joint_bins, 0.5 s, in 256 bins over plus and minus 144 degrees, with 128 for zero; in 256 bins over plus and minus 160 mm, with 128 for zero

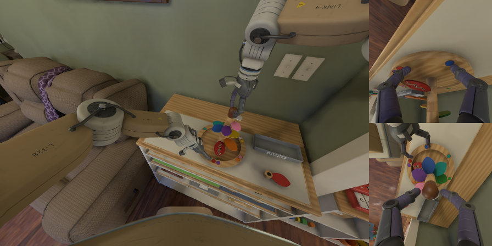R joints 119 10 -123 70 -74 36 149, 473 -205 285, 0 0 -100, 100 -5 0, 42, tips 0 -29 146, 0 29 147. L joints 77 -10 -115 66 -34 -10 12, 418 -103 49, 23 -45 -86, 88 47 -1, 84, tips 0 51 146, 0 -50 147. Torso joints 626. Base. Head 0 49. Camera 95 -1 633, 66 0 -75, 0 -100 0

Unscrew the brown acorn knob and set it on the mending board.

126 128 131 126 125 126 141 37 128 133 127 128 121 127 128 128 128 128 128 128 128 166 128 128 128 128 128 128 128 128 128 128 128 128
